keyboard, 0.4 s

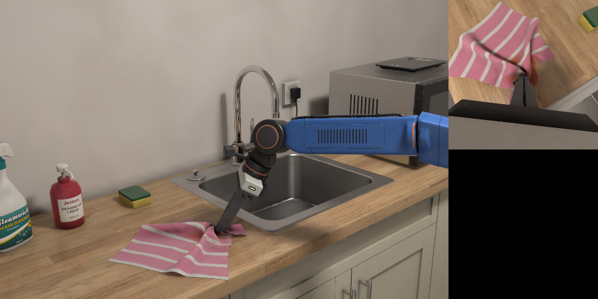R -27 596 1175, -49 87 -1, -2 -1 100, 3. Camera 1524, -1 31 95, 100 4 0

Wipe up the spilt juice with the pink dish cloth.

> d25 s1 z3
